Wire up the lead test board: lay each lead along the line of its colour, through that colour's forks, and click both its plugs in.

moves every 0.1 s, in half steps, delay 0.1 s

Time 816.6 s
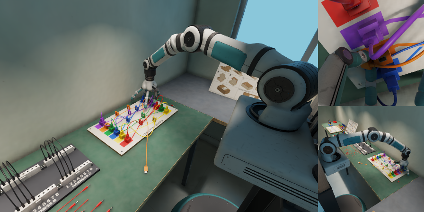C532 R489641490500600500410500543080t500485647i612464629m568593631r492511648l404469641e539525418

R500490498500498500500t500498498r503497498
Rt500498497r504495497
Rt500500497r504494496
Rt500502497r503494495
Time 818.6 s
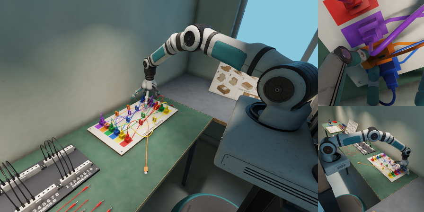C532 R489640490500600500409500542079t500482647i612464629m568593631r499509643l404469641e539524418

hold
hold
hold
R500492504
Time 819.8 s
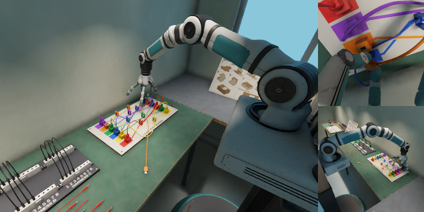C532 R482630484500600500409500542078t500488647i612464629m568593631r500514645l404469641e536516414

R486514482
R495512489
hold
hold
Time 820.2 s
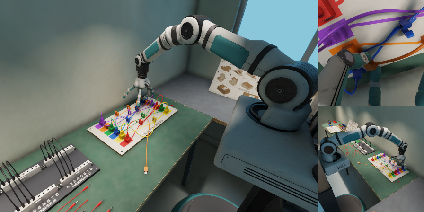C532 R478633479500600500409500542078t500488647i612464629m568593631r500514645l404469641e534517412

hold
R513510487493522487500
R522524478488540477500
R518528484492530483500
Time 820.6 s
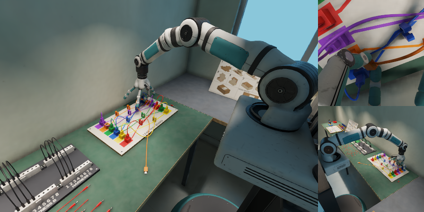C532 R480635478506600496415507552078t500488647i612464629m568593631r500514645l404469641e533519412

R509518495497510494500
R506508501
R506504503
R505498507
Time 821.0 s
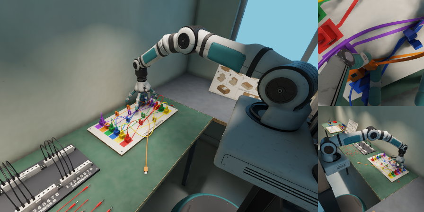C532 R482639477511599492420513559078t500488647i612464629m568593631r500514645l404469641e532526413

R505494507
R507490507506500497500
R509484507511500493500
R507482509513500491500
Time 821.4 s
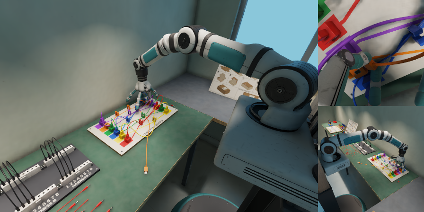C532 R483638478513599495420513559078t500488647i612464629m568593631r500514645l404469641e532526413

R509484511513500491500
R509488511513500491500
R511490511513500491500
R509496509
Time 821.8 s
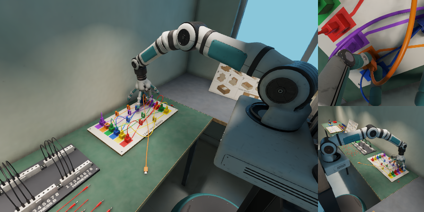C532 R485635481519598505421513560078t500488646i612464629m568593631r501514644l404469641e531522412

R508498505
hold
R502494498502502500500
R497478494500508500500
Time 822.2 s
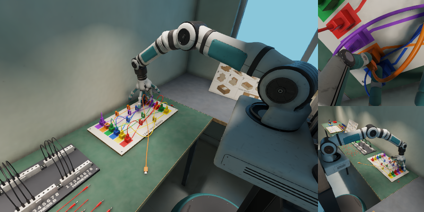C532 R486635482521598507422512561078t500488646i612464629m568593631r501514644l404469641e531522411

R493460489500518500500
R495458493500540502500
R500468496498562502500
R502476498498572502500
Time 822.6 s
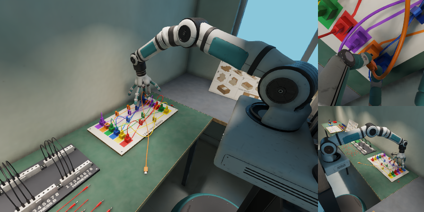C532 R484627481521598502437512577078t500488646i612464629m568593631r501514644l404469641e531519411

R502476500498572504500
R502474500498572504500
R502474498498572502500
R502476498500572502500
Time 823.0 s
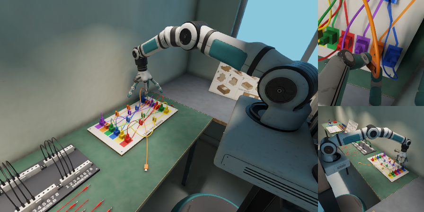C532 R484622481517598490487513598078t500488646i612464629m568593631r501514644l404469641e533522413

R502476498500574502500
R504482504500572504500
R505488513502570504500
R507494515502560502500
